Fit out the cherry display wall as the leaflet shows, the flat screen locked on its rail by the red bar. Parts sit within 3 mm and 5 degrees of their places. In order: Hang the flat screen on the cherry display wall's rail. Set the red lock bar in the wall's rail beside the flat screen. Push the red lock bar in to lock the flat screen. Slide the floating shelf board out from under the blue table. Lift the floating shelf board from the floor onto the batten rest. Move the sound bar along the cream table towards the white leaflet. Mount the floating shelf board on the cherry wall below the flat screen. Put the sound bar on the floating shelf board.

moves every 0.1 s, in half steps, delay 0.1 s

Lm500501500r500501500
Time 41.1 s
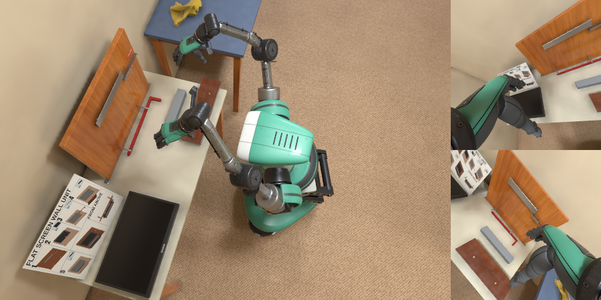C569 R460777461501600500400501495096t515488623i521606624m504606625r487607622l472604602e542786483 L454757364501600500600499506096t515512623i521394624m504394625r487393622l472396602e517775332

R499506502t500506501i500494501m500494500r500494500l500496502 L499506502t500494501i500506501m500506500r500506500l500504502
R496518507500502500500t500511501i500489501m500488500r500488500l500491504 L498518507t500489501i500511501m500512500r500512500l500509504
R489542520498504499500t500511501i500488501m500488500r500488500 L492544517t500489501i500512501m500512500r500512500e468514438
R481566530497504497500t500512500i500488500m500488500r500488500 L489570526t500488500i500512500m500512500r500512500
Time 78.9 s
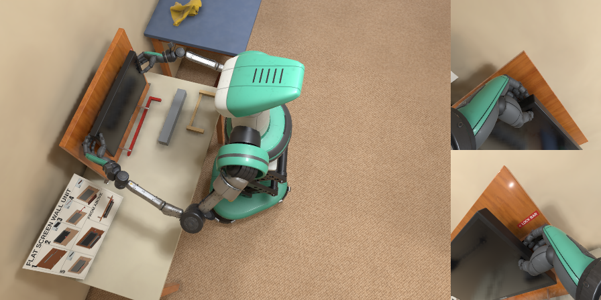C569 R390819482440514421420485558031t512526624i521568624m503577624r487573621l472577610e516837484 L362791381489493599599501511025t511477624i520438624m504437624r487435621l472437609e465812300

R483548498502502508500t497509498i499510500m500497500l500497500
R486548495500502502500t496512498i499500500m500496500l500498500
R486550493t495514497i501494500m500495500
R486548491t494516496i501492500m500496500
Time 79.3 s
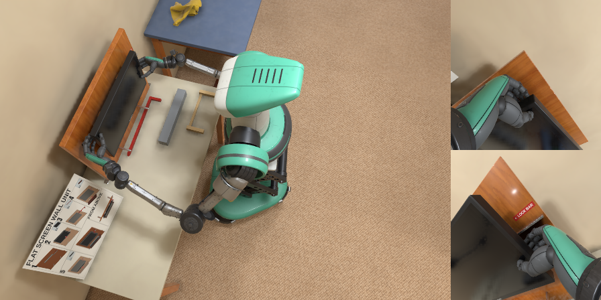C569 R389825481438510422422479559039t514524625i519580624m503575624r487571621l472574610e515840477 L362791381489493599599501511025t511477624i520438624m504437624r487435621l473437609e465812300

R486544493t493516496i501493500
R488536495t493518495i500494499
R489528498t492518495i500496500
Rt492519495
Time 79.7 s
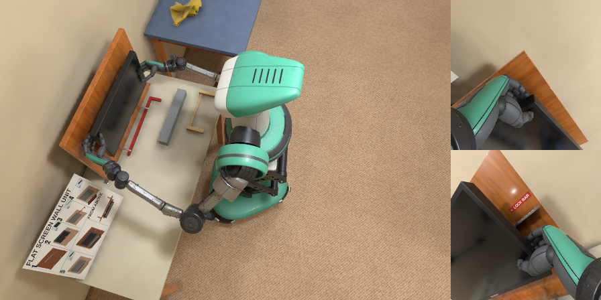C569 R388831479438510422422479560031t514525624i520572625m503570624r487571621l472573610e515841474 L362791381489493599599501511025t511477624i520438624m504437624r487435621l473437609e465812300

Rt491519494
Rt491519494
Rt497508498i501502501m501499501r500499501l500498499
R488518503t500502500m501497502r500496501l500496499
R490516502t501500500m501497501l500495500
R494512499m501495500r500495500l500495500 L484504504
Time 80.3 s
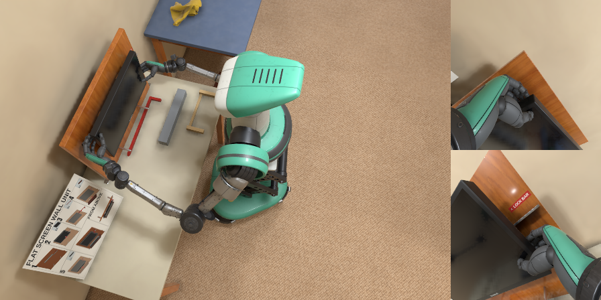C569 R388832479438510422422479560029t515526625i521572625m503569625r487570622l472571609e515841474 L362791381489493599599501511025t511477624i520438624m504437624r487435621l473437609e465812300

R495510497m500494500r500494500l501495500
Rt499502500r500494500l501500500
R495510497t500510498i500495499m500499499r500498500l501499500
Rt501526492i499488497m500497497r500498499
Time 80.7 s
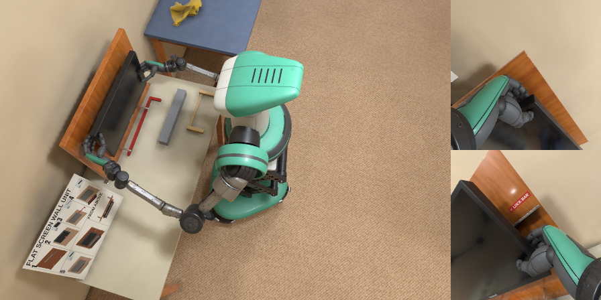C569 R388832479437511423423479560030t516523625i521572626m504565626r487565622l472567609e515841474 L362791381489493599599501511025t511477624i520438624m504437624r487435621l473438609e465812299

Rt503538485i499481495m501493496r500499499l500498500
Rt504539484i499484495m501491496r501495498
Ri500484495m501490496r501493498
Rl501496499
hold
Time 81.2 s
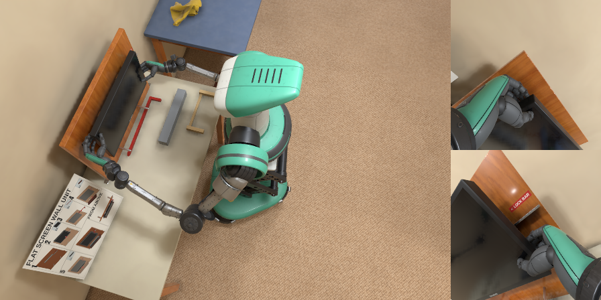C569 R388832479438511423422479559025t516527624i521567625m504566625r487565622l472568609e515841474 L362791381490493599599501511025t511477624i520438624m504437624r487435621l473438609e465812299

R496510499
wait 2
R494508499 L486502503
R496504499 L488500503
R496500499 L492496502
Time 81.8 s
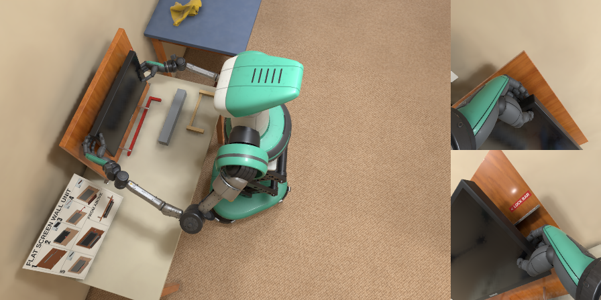C569 R388832479438511422422479559025t516527624i521567625m504566625r487565622l472568609e515841474 L362791381489493599599501511025t511477624i520438624m504437624r487435621l473438609e465812299

R497494497 L494492499500494498500
R499488496497502497500 L494488499
R501484494497502495500e513494520 L493482497499494496500
R502478491497502495500e512492524 L491478496499496494500
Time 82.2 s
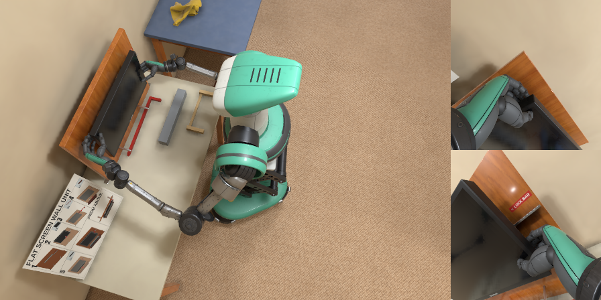C569 R389831479438512422422481559025t515526624i521567625m504565625r487565622l472568609e516841475 L362790381489494599599499511025t510477624i520437624m504437624r487434621l472437609e465810297

R502478491497502495500 L490480494499494494500
R503482493 L490486494499494496500
R501486494499502496500 L493490496
R501492496 L497494497500496498500t509462485i500517494m500511496r501506498l500504499
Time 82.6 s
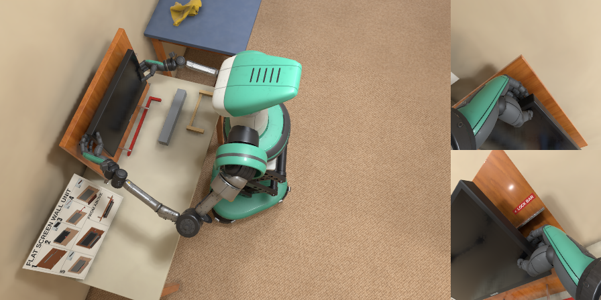C569 R389828477439513422421484559025t515526624i521567625m504565625r487565622l472568609e518839479 L360787381488495599599496512025t510474624i520435625m504434625r487432622l473435609e463804294

hold
hold
hold
R504490501 L503494497
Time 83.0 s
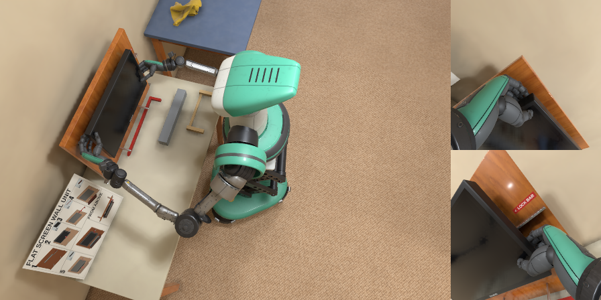C569 R389828477439513422421486559025t515527624i521567625m504565625r487565622l472567609e518839480 L360787381487495599599495512025t511474624i520434625m503434625r487433621l472436609e463802294

R500490502500502502500 L501494498
R499490502 L500494498
R496490501 L500492498t507463485i500519493m501512495
R498490500500502502500 L500492498502496501500
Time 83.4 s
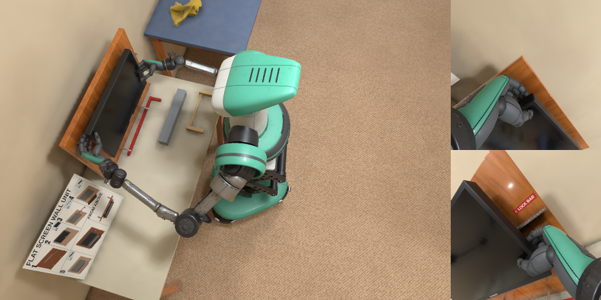C569 R388828477439513422420485559025t515527624i521567625m504565625r487565622l472567609e518839480 L359787381487495599599495512025t511474624i520434625m503434625r487433621l472436609e463802294

R500490502t505537484r501493497l503497500
R500492502 L502496500
hold
hold
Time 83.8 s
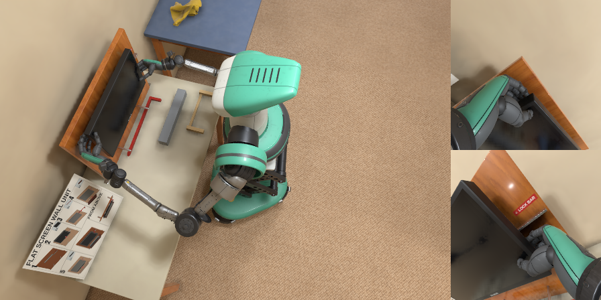C569 R387827478440513421420485559025t515526624i521567625m504565625r487565622l473568609e517839480 L359787381487494599599496513025t510474624i521435625m504434625r487432621l472435609e463803295

Rt506537484r501494498l501498499
hold
R502496501 L502496500
R501498504 L500500502
R501504504 L500506502
R500510502 L500512500t507463486l501504499
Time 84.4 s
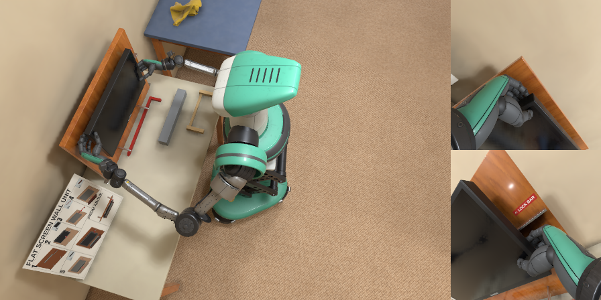C569 R387828478440513421420485559025t515526624i521567625m504565625r488565622l472568609e516839480 L359787381487494599599496513025t510474624i521435625m504434625r487432621l472435609e463804295

R500514500 L500516500
R500516500 L500516498
R500514500 L500512500
R500510500 L500510500
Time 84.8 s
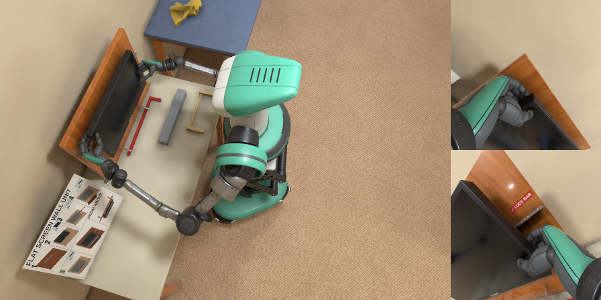C569 R387830478439513422421484559025t515526624i521567625m504565625r488565622l473568609e516839479 L359790381487494599599496513025t510474624i521435625m504434625r487432621l473435609e463806296

Lt506463485m501513494r500506499l500503500
R500506500
hold
hold
L500496500500500500500
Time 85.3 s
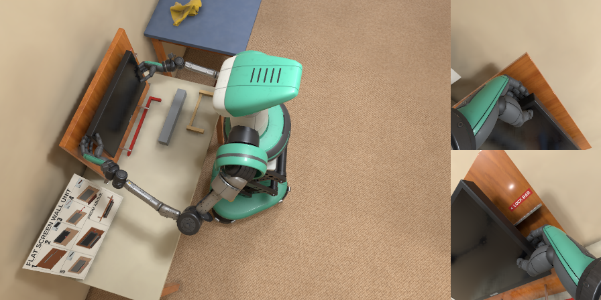C569 R387831478439513422421484559024t516527624i521567625m504565625r488565622l473568609e515840478 L359791381487494599599496513025t511474624i521435625m504434625r487432622l473435609e463807297

hold
hold
Lt505464486r501507498l500503499
L500496500500500500500
hold
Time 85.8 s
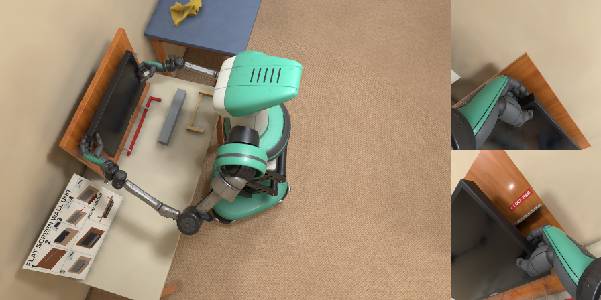C569 R387831478439513422421484559024t517527624i521567625m505565625r488565622l473568609e516840478 L359791381488494599599497512024t511474624i521435625m504434625r487433622l473435609e463808297

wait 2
Rt503527491i499488497m500493498r500495498l500499500 L502500500t503474491i499514495m500509496r500505499l500502500
Rt501508498i500497499m500498499r500499500 Lt501492498i500504499m500503499r500501500l500501500
Rt500499500i500501500m500501500r500501500l500501500 Lt500501500i500499500m500499500r500499500l500499500
Rt500499500i500501500m500501500r500501500l500502500 Lt500501500m500499500r500499500l500498500
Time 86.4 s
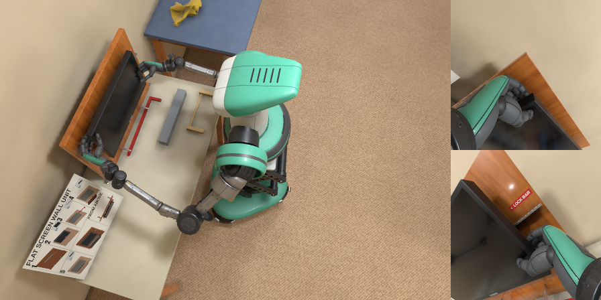C569 R387831478439513422421484559025t517526624i521567625m505566625r488565622l473568609e516840478 L359791381489494599599497511025t511475624i521434625m504434625r487432622l473435609e463808298

Rt500499500i500502500m500502500r500502500l500503500 Lt500502500i500498500m500498500r500498500l500497500
Rt499499500i500502500m500503500r500503500l500503500 L500500502t500502500i500498500m500498500r500498500l500497500
Rt499494500i500505500m500505500r500507500l500505500 Lt501506500i500494500m500495500r500494499l500492500
Rt498495500i500505500l499504500 Lt503504500r500496500l499492500
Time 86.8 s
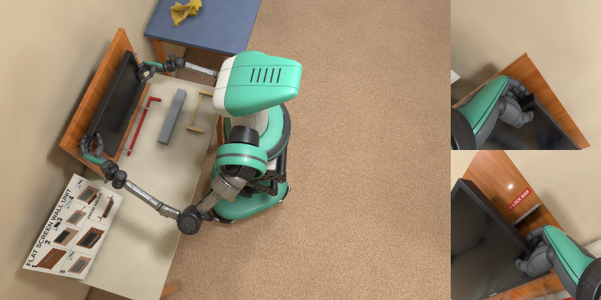C569 R387832478439513422421485559030t517524624i521570625m505568625r488568622l473571609e516840478 L359790381488494599599497512031t511477624i521431625m504431626r487430622l473433609e463808297

Rt498497500i500503500 Lt503502500i500497500r500498500
Rt498500500i500499500 Lt503499500
Rt499501500 Ll500499500
L500506498500498498500
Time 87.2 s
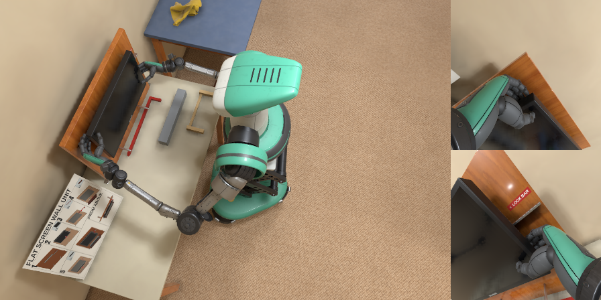C569 R387832478439513422421485560038t515519625i521573625m504572625r488574622l473575609e516840478 L359791381488494599599497512038t514480624i521427625m504427626r487426622l472425609e463808297

Rt500501500 L500510498500496498500
R503500503 L501506496
R505500511 L500502492
R508498525 L496500482
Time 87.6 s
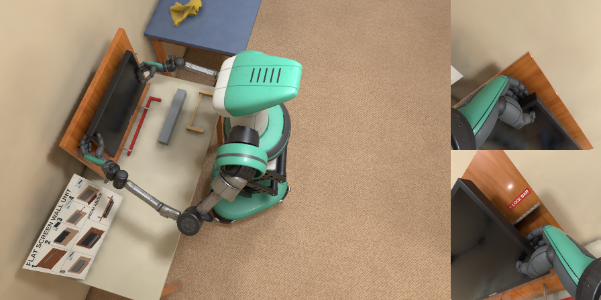C569 R387832479439513422421485560037t515520625i521572625m504572625r488574622l473575609e516840478 L359792380486494599599496514038t515480624i521427625m504427626r487427622l473425609e464807296

R510498535 L494498473
R512498542 L492498467
R514500540 L492498467
R510498533 L494500475
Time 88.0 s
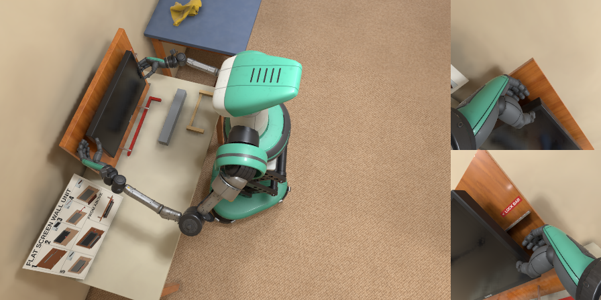C569 R390832486439513422421485560037t515520625i521572625m504572625r488574622l473575609e516839480 L358792375486494599599496514038t515480624i521427625m504427626r487427622l473425609e465809296

R507500519 L496498484
R502498510 L499498494
hold
hold
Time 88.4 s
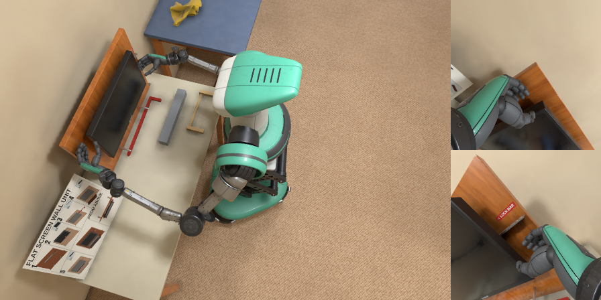C569 R391832490439513422421485560037t515521625i521572625m504572625r488574622l473575609e517838481 L357792372486494599599496514038t515480624i521427625m504427626r487427622l473425609e465809296

R502500500502498500500t500501500i500501501r500499500
R508504498504496501500i500500501 L503496493
R516510498509492504500 L507492486
R530520497517486504500 L512488474
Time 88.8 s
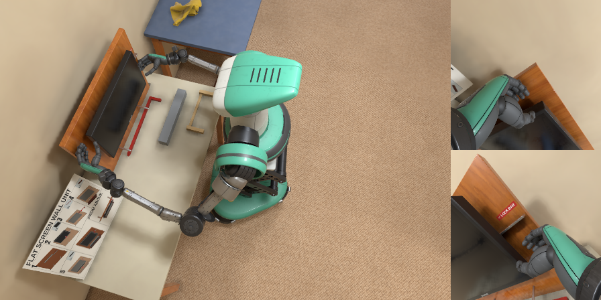C569 R392833490440514421420483558036t515521625i521573626m504572625r488573622l473575609e517838481 L357792371486494599599496514038t515480624i521427625m504427626r487427622l473425609e466809296

R543528498526480506500 L518482463
R549536497533474509500 L521478452
R548540495535468510500 L524474447
R541540492537468510500 L524476445
